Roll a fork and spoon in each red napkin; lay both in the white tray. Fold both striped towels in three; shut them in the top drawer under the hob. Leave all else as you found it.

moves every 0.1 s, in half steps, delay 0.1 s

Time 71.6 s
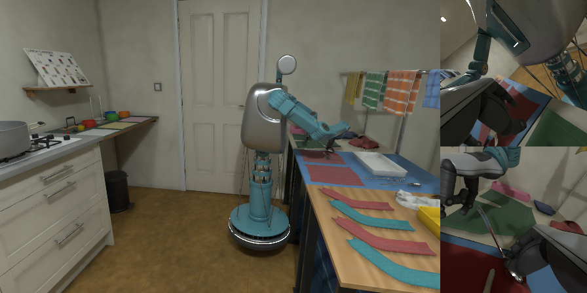C517 R696630665471595514546501589000t515538624i522550625m504554625e646582590 L662621684487595473542531585018t515477624i515430626m507457573e649555773

hold
hold
R500490498 L499500508502496500500
R500482498 L499498518504492499500
R499474496500502500500 L500496531506488497500
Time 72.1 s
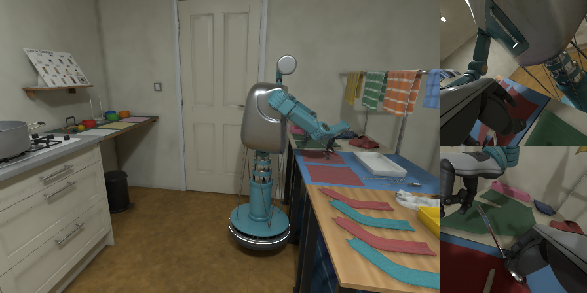C517 R696630665471595514546500589000t515538624i522550625m504554625e646582590 L662621685487595473541530586018t515476624i515430626m507457574e648555773

R499470494498504502500 L499496539508486497500
R498476490495508505500 L500496543509482496500
R498484488493512507500 L500496543511480496500
R497490484493514507500 L502496532511478496500
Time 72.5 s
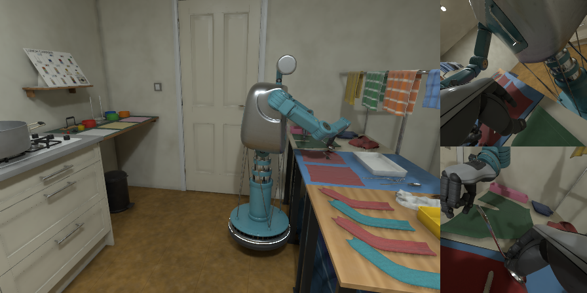C517 R696624664470594514549503587000t515538624i522550625m504554625e647581587 L662621693492597477533525591018t515476624i515430626m507457574e641551778

R494492481493514507500 L502496522512478498500
R492494477491514508500 L502496510508478499500
R491494475492514510500 L500496502504478501500
R493496475492516510500 L502496500504476501500
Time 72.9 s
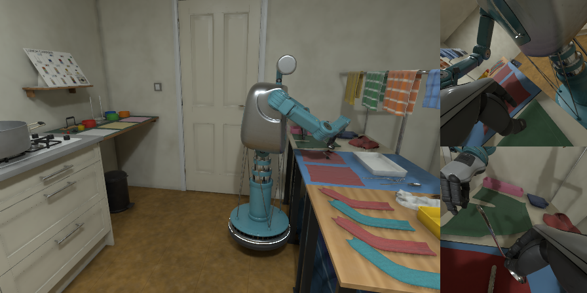C517 R694622659466593512557510581000t515538624i522550625m504554625e647580584 L662620698497599483518517597018t515476624i515430626m507457574e634547782

R493496475491516508500t502505499i499494498m501500500 L506496499504476501500
R491496475493514507500 L508496497504476501500
R491498473494514509500 L508496497504476501500
R491498471492514510500 L509496496502476502500
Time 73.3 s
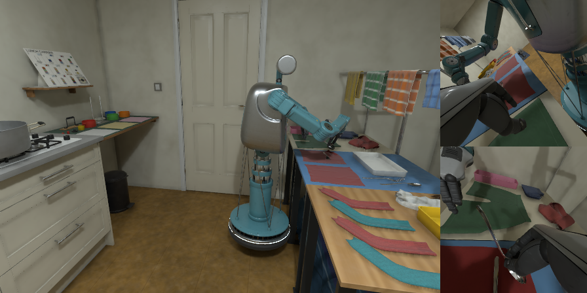C517 R693621654462592511565518574000t516537624i522550625m505555625e646580579 L663619698498599486500514599018t515476624i515430626m507457574e632546783

R491498473491514508500 L511496496502476502500
R491500475491514508500t501503499i499496499m499500500 L514496497504478501500
R491502475493516507500 L515496495504476501500
R491502475494516509500 L517496495504476501500
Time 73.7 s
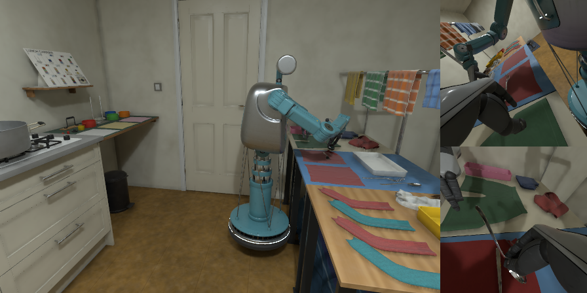C517 R691621648457590510571527565000t516537624i522550625m505555625e645580575 L666618697500599489483511598018t515476624i515430626m507457574e631545783

R491502475492514510500 L519496494504476499500
R493504475491514508500 L521496492504476499500
R493504475491514508500 L523496492502476502500
R491506475493514507500 L525496491502476502500
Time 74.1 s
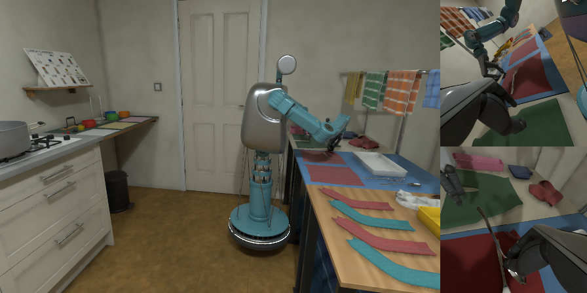C517 R689622643453588510576535555000t515537624i521550625m504555625e644580572 L670618696501600492466508594018t515476624i515430626m507457574e632546783

R491508473493516507500e496496480 L527496491504476501500
R489510474494516509500 L526496489504476501500
R491508475492514510500 L528496489504476501500
R489510476491514508500 L531496490504476501500
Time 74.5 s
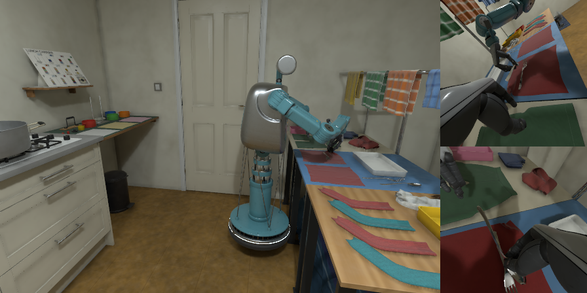C517 R687623637449585511579542544000t515537624i521550625m504555625e643580568 L675617694501600494450505587018t515476624i515430626m507457574e636548781

R489510474491514508500 L533496490502476502500e530504484
R489512472493514507500 L534496486502476502500
R491514473493514507500 L536494485504476501500
R491514475493514507500 L534496486504478501500
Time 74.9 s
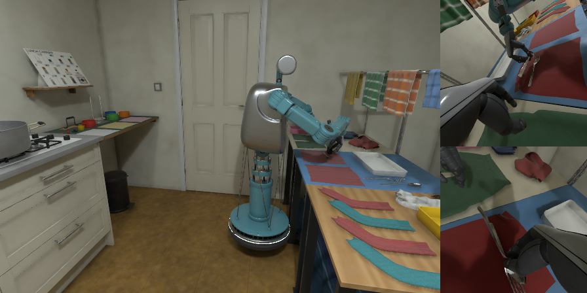C517 R684625632445583511581549533000t515537624i521550625m504555625e641580565 L682616692501600497436503577018t515476624i515430626m507457574e642549778

R492512477493512507500 L532496488504480499500
R493510483495510505500 L526498489502484500500
R496508489497508505500 L519498492502488500500
R497504494 L509498496
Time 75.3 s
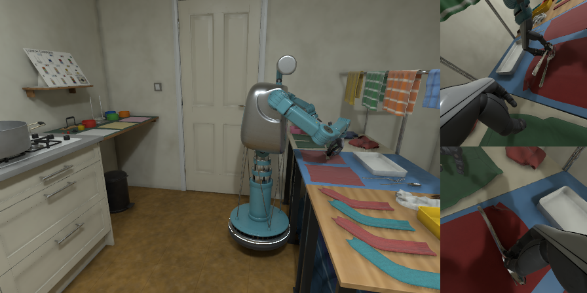C517 R682628627443581513581554523000t515537624i521550626m504555625e639581563 L689615689500600500425500566018t515476624i515430626m507457574e648551774

hold
hold
hold
R500500502496500501500
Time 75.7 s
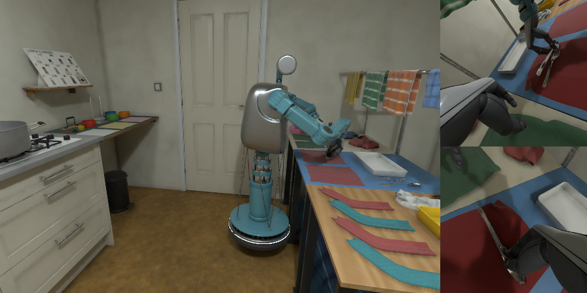C517 R682628627442580514581555521000t515537624i521550626m504555625e639581563 L690615689500600500424500564018t515476624i515430626m507457574e649552773

R503504504494500501500
R503506506492500501500
R501508506488500502500
R501508508486500501500
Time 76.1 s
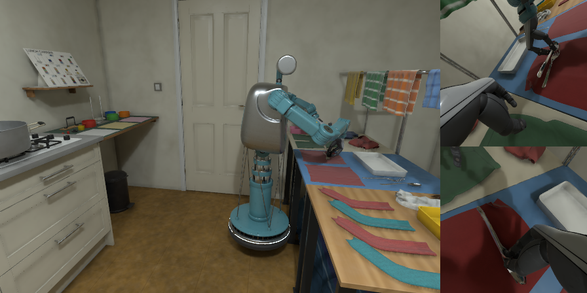C517 R682629627441580511580556519000t515537624i521550626m504555625e640581564 L690615689500600500424500565018t515476624i515430626m507457574e649552773

R501508508486500501500
R501508508488500502500
R501510508488500502500
R501508506490500502500
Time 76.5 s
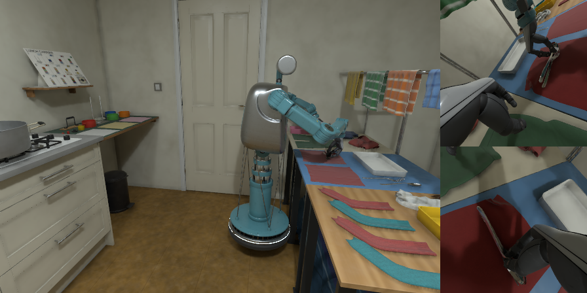C517 R682631628440580503580559514000t515537624i521550626m504555625e643580569 L690615689500600500424500565018t515476624i515430626m507457574e649552773

R503506504492500501500
hold
R500500502
hold
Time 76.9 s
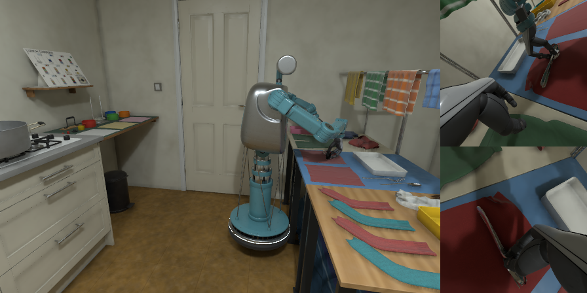C517 R683632629439579498579561510000t515537624i521550626m504555625e645580572 L690615689500600500424500565018t515476624i515430626m507457574e649552773

hold
hold
Rt501502499i500498499
R502498500t500499500i500499500
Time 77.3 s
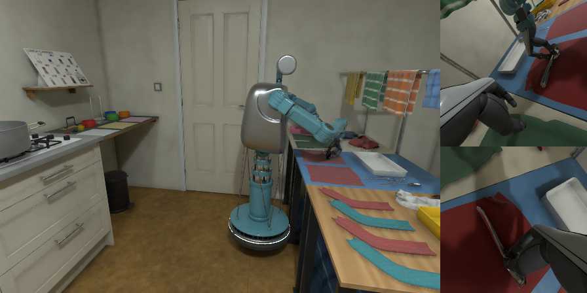C517 R683632629439579498579561510000t515537624i521550626m504555625e645580572 L690615689500600500424500565018t515476624i515430626m507457574e649552773

R504496499i500501500m500501500
R506494499t500498500i500502500m500502500
R506494499t500498500i500502500m500503500
R504494499t500497500i500503500m500504500
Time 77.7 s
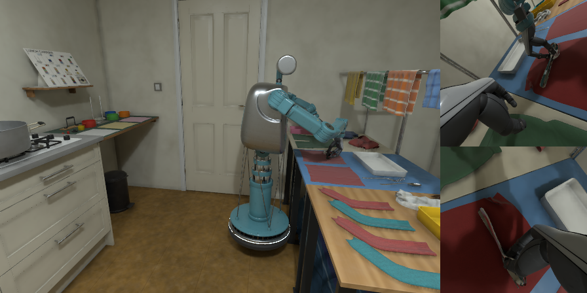C517 R683632629439579498579561510003t515536624i521551626m504555625e645579572 L690615689500600500424500565018t515476624i515430626m507457574e649552773

R504494499t500492500i500515500m500509500
R506494499t500487501i500519500m500514501
R506494499t500486501i500518500m500514501
R506494499t500492500
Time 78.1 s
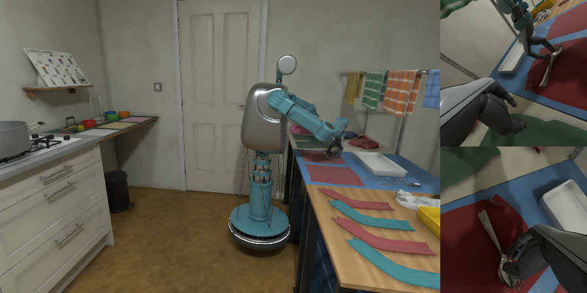C517 R684630629439579498579561510020t515528624i521563626m504564625e646578573 L690615689500600500424500565018t515476624i515430626m507457574e649552773

R504494499
R504496499
R502498500
hold
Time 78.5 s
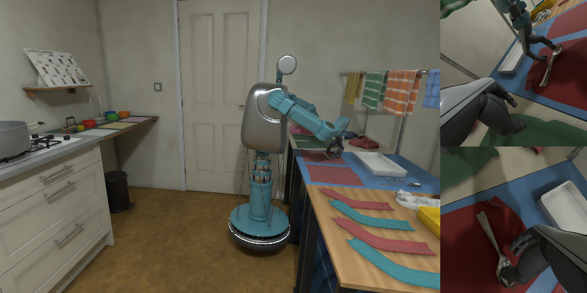C517 R685629629439579498579561510038t515521624i521573626m504573626e646578573 L690615689500600500424500565018t515476624i515430626m507457574e649552773

hold
R500496500499500496500
R502492498501498492500
R504486497499498486500
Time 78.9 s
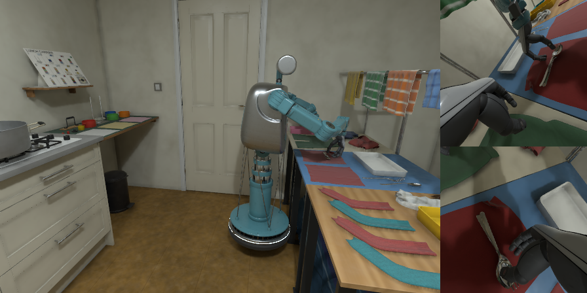C517 R686629629441581498580559511038t515521624i521573626m504574626e646578573 L690615689500600500424500565018t515476624i515430626m507457574e649552773

R503482495499498482500
R503480493498498478500
R504478491500498476500
R506480489500498476500
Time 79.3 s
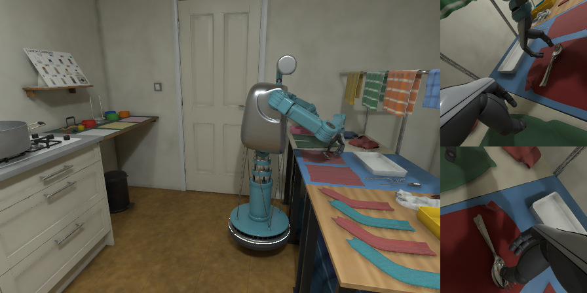C517 R687625628453588496587547512038t515521624i521573626m504574626e645577568 L690615689500600500424500565018t515476624i515430626m507457574e649552773

R506482489500500476500
R506486487498502476500
R507488484498506478500
R509488484498512480500
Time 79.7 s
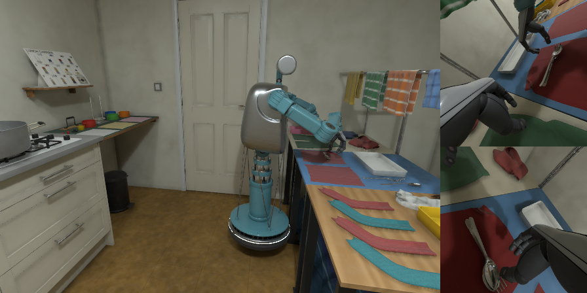C517 R689622625470595496595531511038t515521624i521573626m504574626e642577563 L690615689500600500424500565018t515476624i515430626m507457574e649552773

R509488482501516482500e490496481
R508490478501518484500
R510492476499518482500
R511494473499518482500
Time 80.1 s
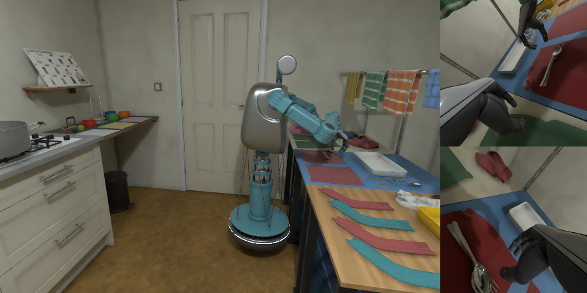C517 R691619621482598499598518499038t515521624i521573626m504574626e640577558 L690615689500600500424500565018t515476624i515430626m507457574e649552773

R511494473499518482500
R509494472499516484500
R507496474499514486500
R509498480500510490500
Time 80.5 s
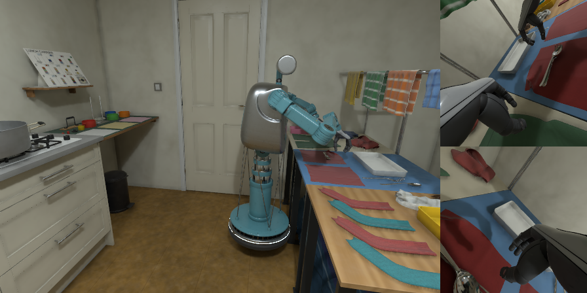C517 R694618615495600499599505487038t515521624i521573626m504574626e637578555 L690615689500600500424500565018t515476624i515430626m507457574e649552773

R505500485501508492500
R502500491
hold
hold
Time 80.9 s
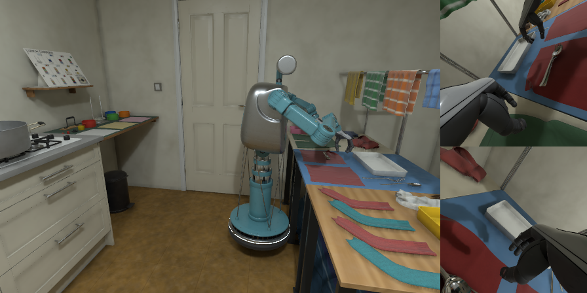C517 R695618612500600500598500482038t515521624i521573626m504574626e635578553 L690615689500600500424500565018t515476624i515430626m507457574e649552773

hold
Lt500504501i500495501m499500505
Lt500515502i500483502m499498520
Lt500527501i503472501m497478542
Lt500530498i505472497m497445545
Lt500523497i506480497m498446531
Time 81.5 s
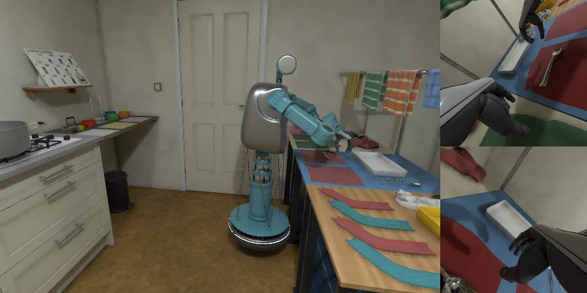C517 R695618612500600500598500482038t515521624i521573626m504574626e635578553 L690615689500600500424500565051t515495627i516409627m505449605e649552773

Lm500461510
Lm501480500
hold
Lt500501500
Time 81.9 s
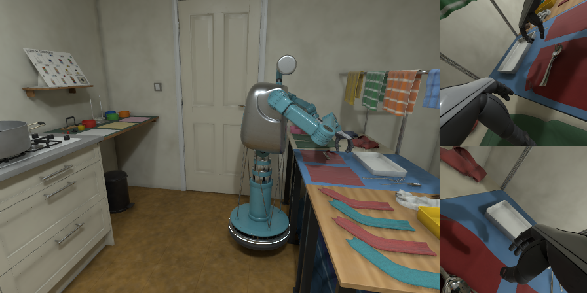C517 R695618612500600500598500482038t515521624i521573626m504574626e635578553 L690615689500600500424500565096t515511623i521394624m504399625e649552773

hold
hold
R502500500500496500500t500503500i500496500m500496500 L503500493500502500500t500497501i500507501m500503500
R502500502500488500500i500497500m500499500 L506502487500506500500t500492501i500513501m500509500
R502500500500482500500t500507499i500495499m500498499 L510502478500510500500t500487501i500515501m500513500
